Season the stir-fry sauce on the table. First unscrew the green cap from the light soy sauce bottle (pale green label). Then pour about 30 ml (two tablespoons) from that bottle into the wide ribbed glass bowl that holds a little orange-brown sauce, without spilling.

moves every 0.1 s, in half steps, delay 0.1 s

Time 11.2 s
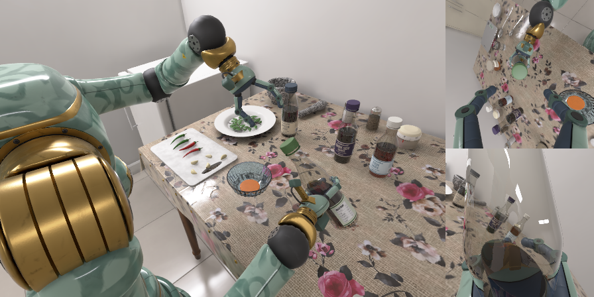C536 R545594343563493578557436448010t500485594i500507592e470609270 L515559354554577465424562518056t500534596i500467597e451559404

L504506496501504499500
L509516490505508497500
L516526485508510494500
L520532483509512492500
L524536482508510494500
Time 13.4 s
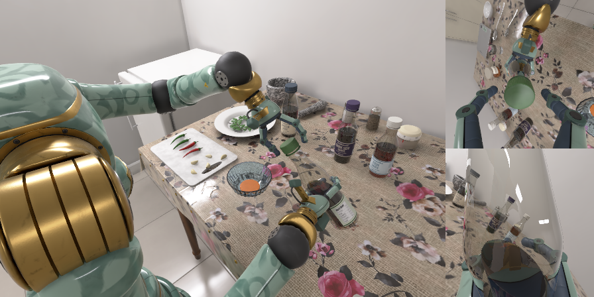C536 R545594343563493578557436448010t500485593i500507593e470609270 L525574347554577465429564531049t500530596i500470597e456564398

Li500504500
Lt500499500i500505500
Lt500504500i500505500
Lt500504500i500505500
Li500505500
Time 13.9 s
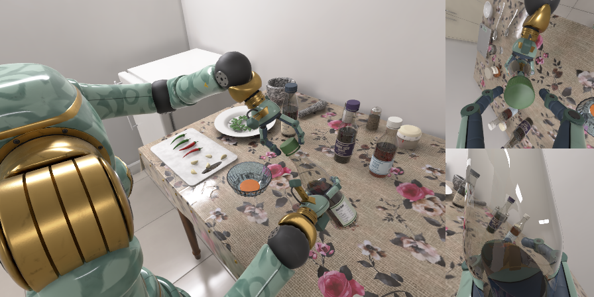C536 R545594343563493578557436448010t500485593i500507593e470609270 L525574347554577465429564531043t500531596i500477597e456564398

Li500506500
Li500506500
Lt500499500i500502499
Lt500490499i500512496
Lt500479496i500526488
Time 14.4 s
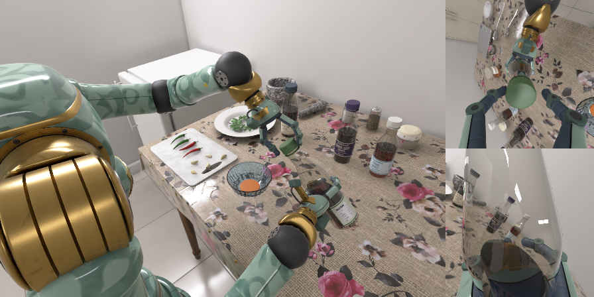C536 R545594343563493578557436448010t500485593i500507593e470609270 L525573347554577464429564531037t500529596i500482597e456564398

Lt500471490i500536476
Lt500474490i500534475
R499496499500500503500 Lt500472487i500537472
L494498500495492503500e500510494
L494498500489482506500
